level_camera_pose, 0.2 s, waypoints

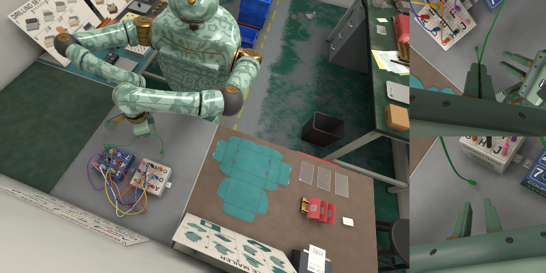R -199 758 416, 24 80 -55, -92 0 -40, 21. L -182 637 330, 0 100 1, -32 0 95, 2. Base. Camera 875, 5 89 45, 100 -6 0
R450689354524580445408500460021 L454659333500600501468500595002 B500500500

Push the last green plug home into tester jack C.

R452693352525579444409500459021 L454659333500600501468500595000
